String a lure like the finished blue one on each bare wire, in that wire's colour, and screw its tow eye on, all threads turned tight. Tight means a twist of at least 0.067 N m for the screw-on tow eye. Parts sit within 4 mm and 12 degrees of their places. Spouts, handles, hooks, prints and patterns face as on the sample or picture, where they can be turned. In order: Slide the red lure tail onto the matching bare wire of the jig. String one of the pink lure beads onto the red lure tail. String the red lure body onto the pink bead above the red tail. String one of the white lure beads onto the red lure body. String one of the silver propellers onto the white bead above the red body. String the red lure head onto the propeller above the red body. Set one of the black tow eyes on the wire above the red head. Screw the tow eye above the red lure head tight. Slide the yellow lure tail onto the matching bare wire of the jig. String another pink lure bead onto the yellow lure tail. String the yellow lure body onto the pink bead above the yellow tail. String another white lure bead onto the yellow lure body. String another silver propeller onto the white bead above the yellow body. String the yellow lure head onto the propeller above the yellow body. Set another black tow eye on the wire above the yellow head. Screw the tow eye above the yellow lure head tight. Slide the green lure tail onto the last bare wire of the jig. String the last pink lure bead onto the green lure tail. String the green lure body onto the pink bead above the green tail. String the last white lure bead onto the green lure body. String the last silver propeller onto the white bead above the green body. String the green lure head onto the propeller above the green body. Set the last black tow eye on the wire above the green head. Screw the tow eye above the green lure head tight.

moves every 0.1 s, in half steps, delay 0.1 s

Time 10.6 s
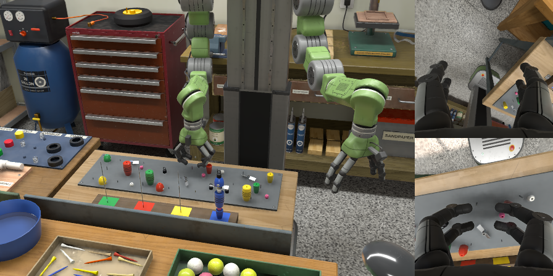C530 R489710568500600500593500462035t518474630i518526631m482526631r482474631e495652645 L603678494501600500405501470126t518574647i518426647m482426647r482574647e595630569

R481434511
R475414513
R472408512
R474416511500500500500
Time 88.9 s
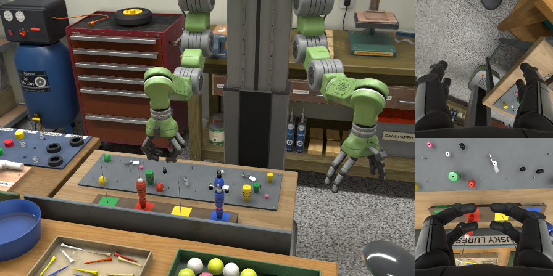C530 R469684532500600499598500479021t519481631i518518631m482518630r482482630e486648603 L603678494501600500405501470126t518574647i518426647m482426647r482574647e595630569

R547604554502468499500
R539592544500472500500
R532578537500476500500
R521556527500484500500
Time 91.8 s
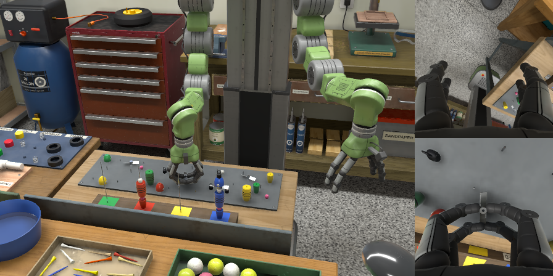C530 R482712546500600500599500516006t519488630i518510630m482506629r482494629e492660622 L603678494501600500405501470126t518574647i518426647m482426647r482574647e595630569

R477388465501444502500i500491496r500506498
R466390455501440502500t500506497i500491495m500493496r500507497
R459396448500438500500
R452402440502438499500
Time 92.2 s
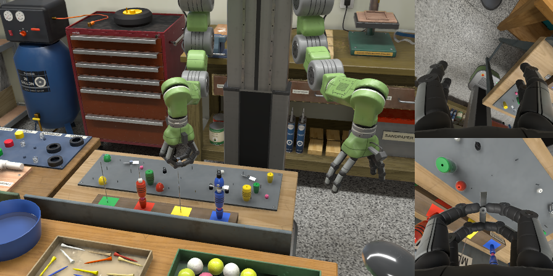C530 R478690539500600500586501551006t519488631i518510630m482506629r482494629e490652612 L603678494501600500405501470126t518574647i518426647m482426647r482574647e595630569

R447412436500440500500
R441430430500440500500
R436454429500444500500
R439480434498450501500
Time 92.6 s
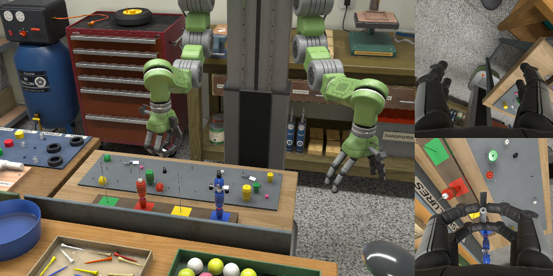C530 R467673526500600500557499582006t519488631i518510630m482506629r482494629e484636596 L603678494501600500405501470126t518574647i518426647m482426647r482574647e595630569

R449500442498458501500
R463514459498472501500
R476516475498486501500
R489516490
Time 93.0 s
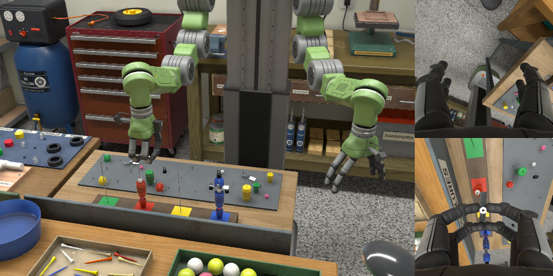C530 R457671513500600501530499595006t519488631i518510630m482506629r482494629e478628584 L603678493501600500405501470126t518574647i518426647m482426647r482574647e595630570

R497512499497498499500
hold
R499502503498500501500
hold
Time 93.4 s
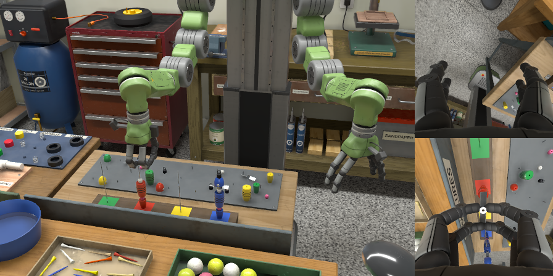C530 R455674511501600500528499596006t519488631i518510630m482506629r482494629e477629583 L603678494501600500405501470126t518574647i518426647m482426647r482574647e595630570

hold
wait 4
R500498504
hold
R500498504
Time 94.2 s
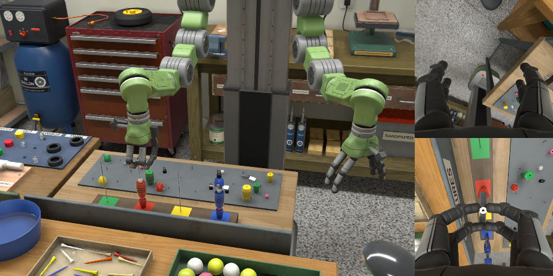C530 R455674511500600500528500596006t519488631i518510630m482506629r482494629e477630583 L603678494501600500405501470126t518574647i518426647m482426647r482574647e595630570

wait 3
R497500502
R497504502
R497512502
R499520503
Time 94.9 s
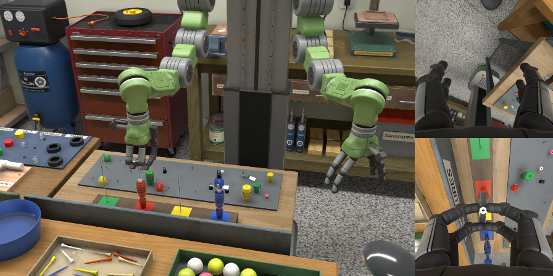C530 R455675511500600500528500596006t519488631i518510630m482506629r482494629e477630583 L603678494501600500405501470126t518574647i518426647m482426647r482574647e595630570

R499526503500494500500
R500528504500488500500
R500530504498484501500
R501534506498484501500
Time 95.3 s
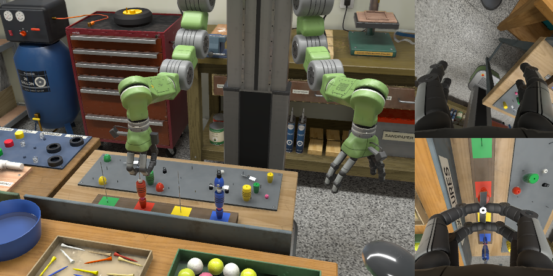C530 R454680512500600500523500597006t519488631i518510630m482506629r482494629e477632584 L603678494501600500405501470126t518574647i518426647m482426647r482574647e595630570

R500528504500486500500
R500520504500490500500
R499510503
hold
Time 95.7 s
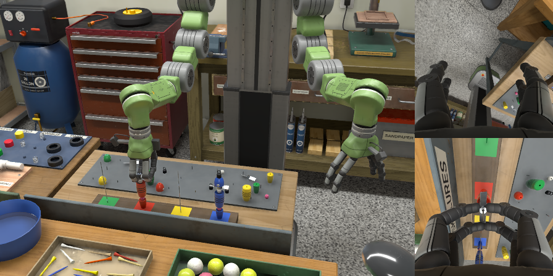C530 R455686512500600500514500599006t519488631i518510630m482506629r482494629e478634585 L603678494501600500405501470126t518574647i518426647m482426647r482574647e595630570

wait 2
R500500504t500503498i500495497m500496498r500503498
Rt500499500i500499500m500499500r500501500
R499502503i500501500m500501500r500499500
Rt500498500i500502500m500502500r500498500
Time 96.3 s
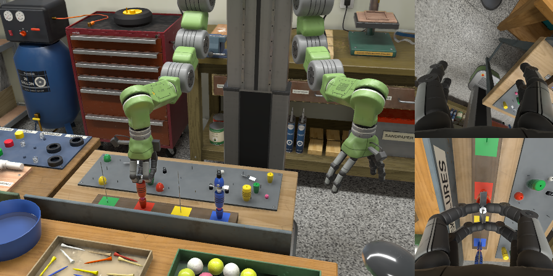C530 R455686512500600500514500599007t519487631i518510630m482506630r482494630e478635585 L603678494501600500405501470126t518574647i518426647m482426647r482574647e595630570

R499502503t500498500i500503500m500502500r500498500
R501498502t500497500i500503500m500503500r500497500
R502482503t500493500i500508500m500511500r500489500
R500462504500502500500t500488501i500513500m500516501r500484501
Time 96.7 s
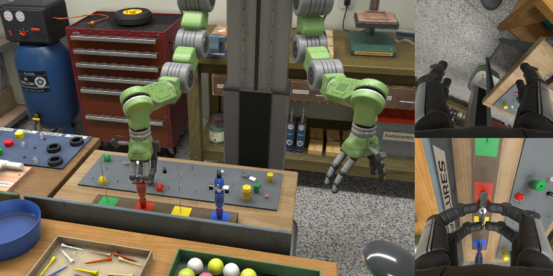C530 R455687512500600500514500599012t519485631i518513631m482509630r482492630e478635585 L603678494501600500405501470126t518574647i518426647m482426647r482574647e595630570

R501446506500516500500t500486501i500515500m500518501r500482501
R503438512500532500500t500491500
R507434526500546500500i500506500m500507500
R512442542499554498500
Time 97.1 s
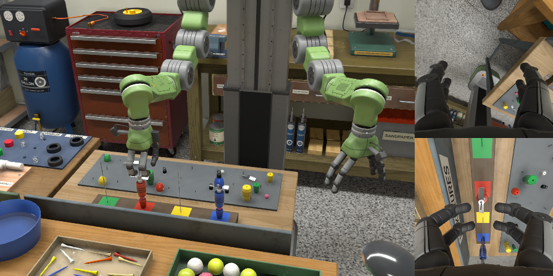C530 R455677513499600500525500597040t519471632i518527631m482526631r482474631e478632585 L603678494501600500405501470126t518574647i518426647m482426647r482574647e595630570

R517468562501562497500
R520498575502566499500t500501500
R519536573503568501500t500501500
R516566561502570499500
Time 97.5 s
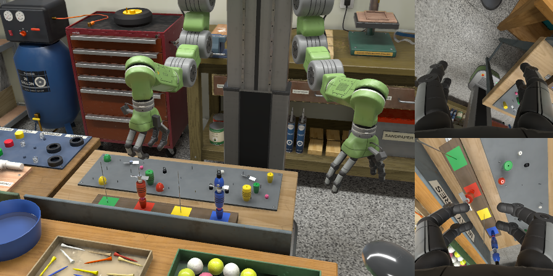C530 R458670524500600499563501578043t519470631i518529631m482529631r482471631e480634594 L603678494501600500405501470126t518574647i518426647m482426647r482574647e595630570

R511592545502574499500
R503602528502574499500
R499604522502574499500
R495600519500572500500
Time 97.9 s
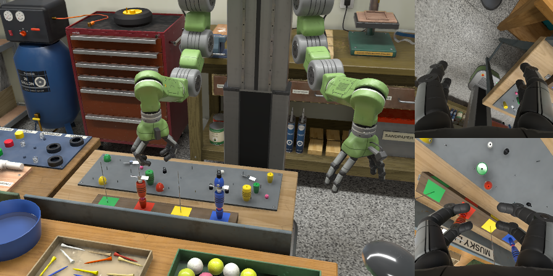C530 R460687533500600500593500537042t519471631i518529631m482529631r482471631e483649603 L603678494501600500405501470126t518574647i518426647m482426647r482574647e595630569

R497590518500564500500
R499574517500552500500
R498554513498538501500
R498538508498524501500
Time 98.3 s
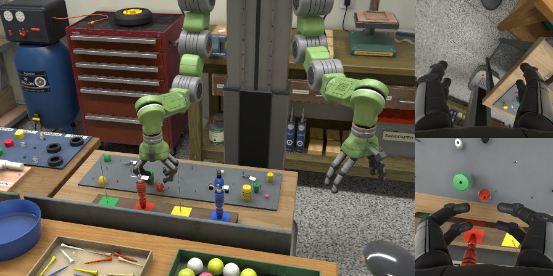C530 R460706536500600501600500492042t519471631i518529631m482529631r482471631e484656608 L603678494501600500405501470126t518574647i518426647m482426647r482574647e595630570

R499522505
R500514504
hold
R499502503500500500500
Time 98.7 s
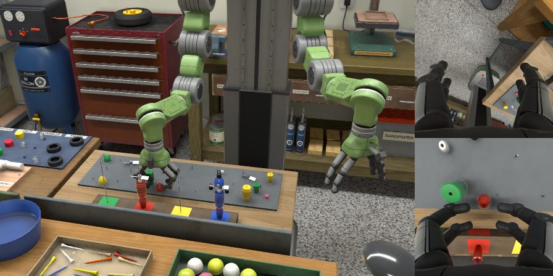C530 R459712537500600500598500482042t519471631i518529631m482529631r482471631e485658610 L603678494501600500405501470126t518574647i518426647m482426647r482574647e595630569

R499498503
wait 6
R500498500
hold
hold
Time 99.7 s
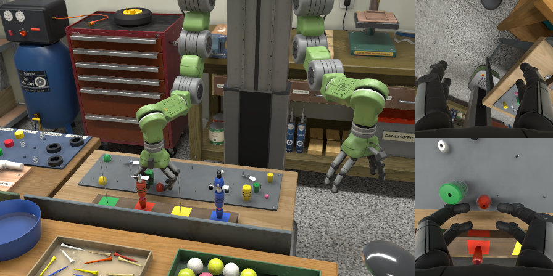C530 R459712537500600500598500482042t519471631i518529631m482529631r482471631e485658610 L603678494501600500405501470126t518574647i518426647m482426647r482574647e595630569

R499500503
hold
R502500503499492498500
R504498502499482498500
R505498501500468500500
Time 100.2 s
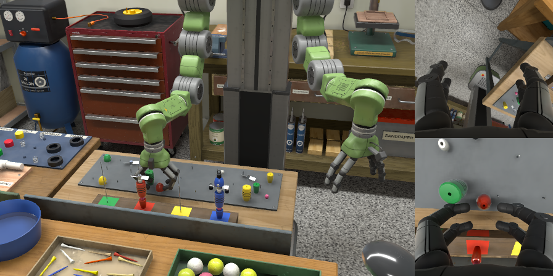C530 R460712537500600500599500485042t519471631i518529631m482529631r482471631e484658610 L603678494501600500405501470126t518574647i518426647m482426647r482574647e595630569

R507498500500456500500
R508500502500448500500
R508498502498442501500
R509498504498438501500
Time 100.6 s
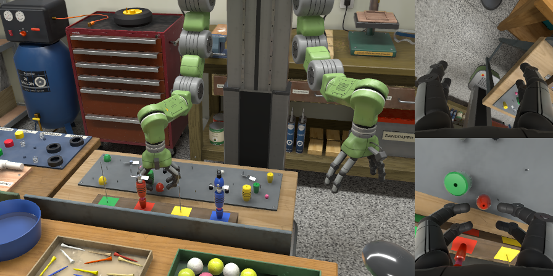C530 R461712537500600500598500518042t519471631i518529631m482529631r482471631e485658610 L603678494501600500405501470126t518574647i518426647m482426647r482574647e595630569

R509498506500438500500
R509498506500440500500
R509498506500442500500
R507500508500448500500
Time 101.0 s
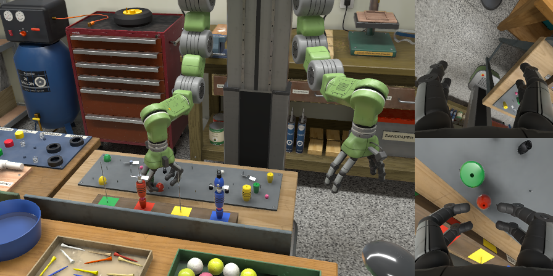C530 R463712538500600500582500558042t519471631i518529631m482529631r482471631e486658611 L603678494501600500405501470126t518574647i518426647m482426647r482574647e595630569

R504500507500456500500
R503498505500466500500
R503498505500476500500
R500498504500486500500
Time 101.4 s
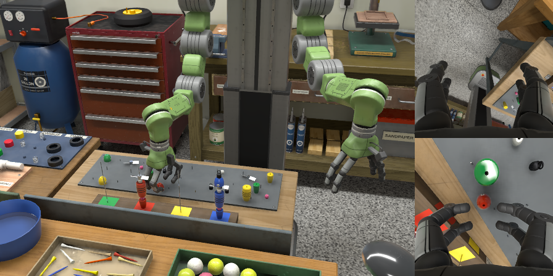C530 R464712539500600500561500579042t519471631i518529631m482529631r482471631e486658612 L603678494501600500405501470126t518574647i518426647m482426647r482574647e595630569

R499500503500492500500
hold
hold
hold
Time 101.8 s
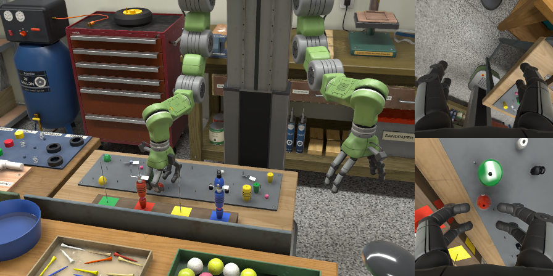C530 R464712539500600500557500582042t519471631i518529631m482529631r482471631e486658612 L603678494501600500405501470126t518574647i518426647m482426647r482574647e595630569

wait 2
R500518504
R500536504
R499534503
R500518500
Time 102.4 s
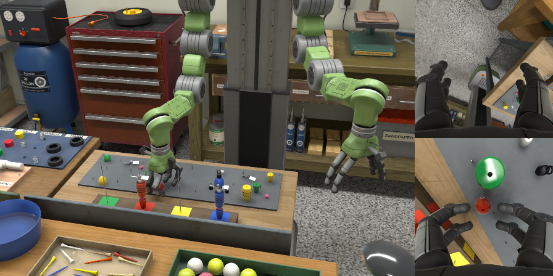C530 R464717539500600501557500582042t519471631i518529631m482529631r482471631e487658613 L603678494501600500405501470126t518574647i518426647m482426647r482574647e595630569

R501506502
hold
hold
hold
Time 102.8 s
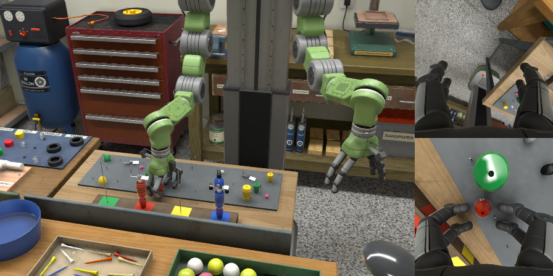C530 R464719539500600500557500582042t519471631i518529631m482529631r482471631e487659613 L603678494501600500405501470126t518574647i518426647m482426647r482574647e595630569

R498500501t500503500i500497500m500497500r500503500
R498502501t500509500i500491500m500491500r500509500
Rt500512500i500488500m500488500r500512500
Rt499510499i500489500m500493500r500505500
Ri500495499m500494499r500506499
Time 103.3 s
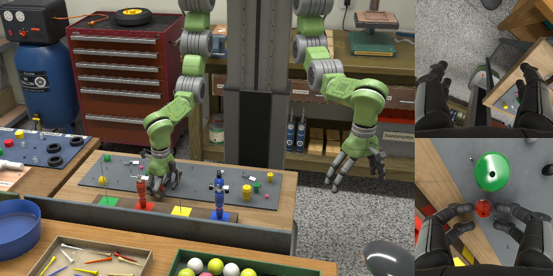C530 R464719539500600500557500582028t519479631i518522631m482522631r482478631e487659613 L603678494501600500405501470126t518574647i518426647m482426647r482574647e595630569

Rt500495498i500497498m500498498r500502498
Rt500497497i500493496m500495497r500506497
Rt500501497i500490495m500493496r500508496
Rt500504498i500493497
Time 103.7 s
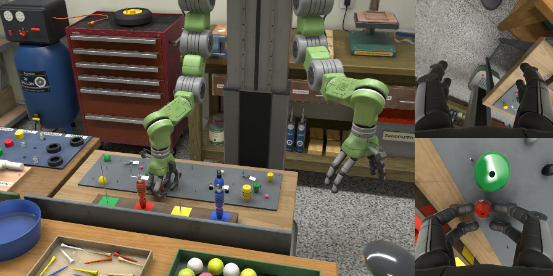C530 R464719539500600500557500582026t518477630i518519630m482517629r482483629e487659613 L603678494501600500405501470126t518574647i518426647m482426647r482574647e595630569

R501496502t500508498i500492498m500492498r500508498
R501480502t500509498i500492498
R498462501500504500500i500490497r500504499
R496440498499520498500t500508497i500489496m500497500r500503500
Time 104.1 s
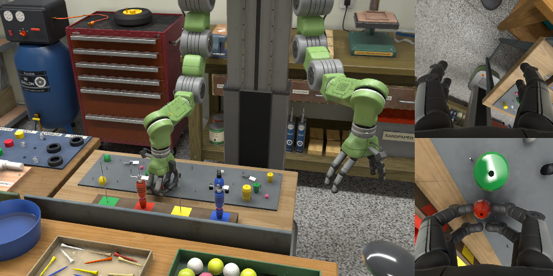C530 R464718539500600500557500582023t518479630i518518630m482508626r482492626e487658613 L603678494501600500405501470126t518574647i518426647m482426647r482574647e595630569

R494422494500538500500t500506497m500499500r500501500
R490406487500554500500t500504498i500492497m500502502r500498502
R489396481500562500500t500503499i499493498m500503502r500497502
R483394473502566499500t500503499i499494498m500503502r500497502
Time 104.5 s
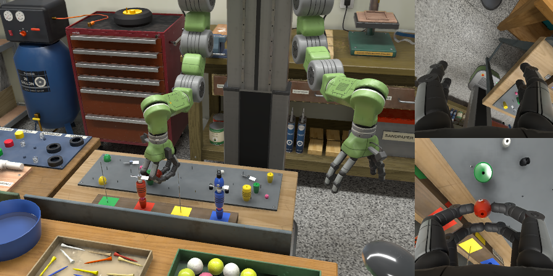C530 R463703538500600500575501566023t518479631i518518631m482507627r482493627e486656610 L603678494501600500405501470126t518574647i518426647m482426647r482574647e595630569

R479396466502568499500t500502499i499495498m500503501r500497501
R473402451502568499500i499495498m500503501r500497501
R469412441500566500500i499495498
R466426432500562500500i499496498m500502501r500498501
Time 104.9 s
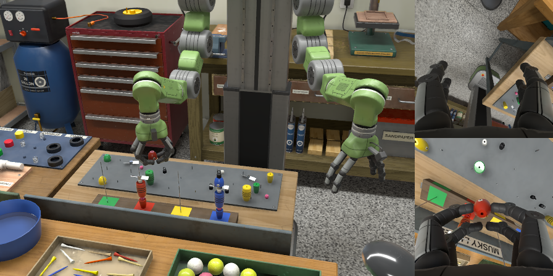C530 R459682530500600500597500524024t518478631i518518631m482511629r482489629e481646599 L603678494501600500405501470126t518574647i518426647m482426647r482574647e595630569

R465442430500558500500t500502499
R468466433500552500500i499495498
R475490440498542501500t500504498i499494497m500498499r500502499
R484508458498528501500t500505498i499493497
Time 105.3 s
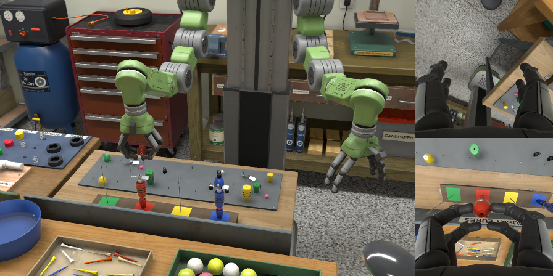C530 R452670515500600501598500482024t518478631i518518631m482513630r482488630e475634583 L603678494501600500405501470126t518574647i518426647m482426647r482574647e595630570

R492516475498516501500t500506498i499492497m500497498r500503498
R497516490i499492497m500497499r500503499
R499510498t500504498i499492496m500498499r500502499
R499504503t500503499i499494498m500501501r500499501
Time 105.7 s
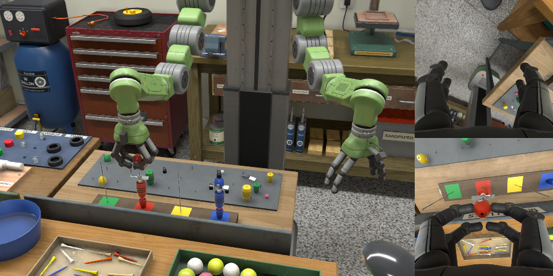C530 R449673508500600501595500468023t518479631i518518631m482510628r482490628e474633578 L603678494501600500405501470126t518574647i518426647m482426647r482574647e595630570

Ri499494497
Rt500503499i499495498m500502501r500498501
Ri499495498m500502501r500498501
Rt500502499i499496498m500502501r500498501
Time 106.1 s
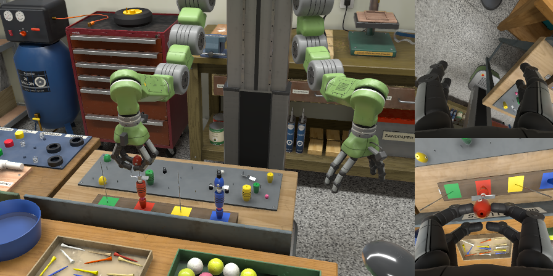C530 R449673508500600500595500469023t518478631i518518631m482511629r482490629e474633578 L603678494501600500405501470126t518574647i518426647m482426647r482574647e595630570

Ri499496499r500498501
Ri499496499
Ri499496499m500501500
R500496504i499495498
Rt500503499i499495498m500499500r500501500
